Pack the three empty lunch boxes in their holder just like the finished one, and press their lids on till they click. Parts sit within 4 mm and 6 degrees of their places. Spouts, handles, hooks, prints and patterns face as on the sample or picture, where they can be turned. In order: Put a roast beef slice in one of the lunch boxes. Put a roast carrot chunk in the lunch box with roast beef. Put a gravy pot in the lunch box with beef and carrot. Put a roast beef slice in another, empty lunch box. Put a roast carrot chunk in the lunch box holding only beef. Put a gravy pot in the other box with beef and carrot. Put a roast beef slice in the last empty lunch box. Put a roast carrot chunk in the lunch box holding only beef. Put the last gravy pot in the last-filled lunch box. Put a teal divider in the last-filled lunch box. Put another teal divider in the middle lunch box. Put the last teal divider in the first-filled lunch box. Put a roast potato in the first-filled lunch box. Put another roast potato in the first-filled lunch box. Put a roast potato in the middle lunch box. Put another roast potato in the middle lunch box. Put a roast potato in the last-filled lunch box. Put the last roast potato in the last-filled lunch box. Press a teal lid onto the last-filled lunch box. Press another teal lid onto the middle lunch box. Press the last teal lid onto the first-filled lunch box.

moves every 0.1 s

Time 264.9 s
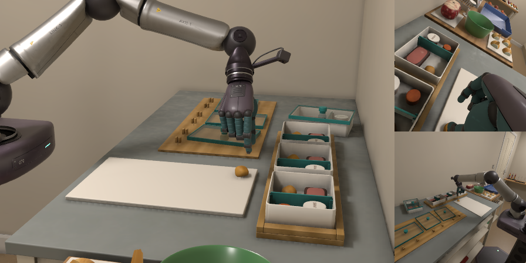C518 R527596533517599501471506404023t515521625i515573626m507544574r490540566l479539559e439521580

R492499510503524503500
R492499510503525503500
R492500509503524502500
R492502509503523502500
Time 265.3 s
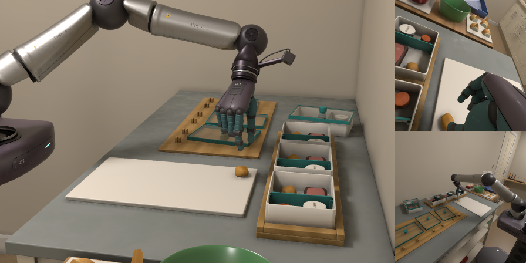C518 R525596536514599500445508417023t515521625i515573626m507544574r490540566l479539559e444526579

R493508508503519501500
R495514506503515501500
R496519503502510501500
R497520501
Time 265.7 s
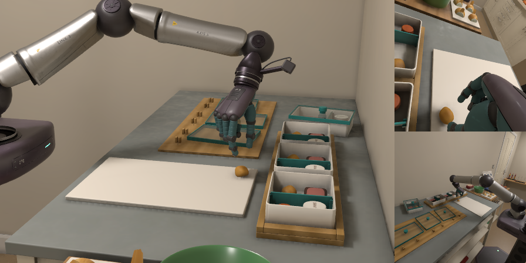C518 R523601538513599500432509427023t515521625i515573626m507544574r490540566l479539559e448530577

R498515500
hold
hold
hold
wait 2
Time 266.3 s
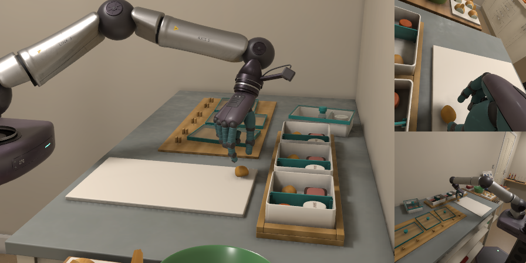C518 R523604539513599500431509428023t515521625i515573626m507544574r490540566l479539559e449532577

hold
R499499498
hold
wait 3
R499506499500501500500
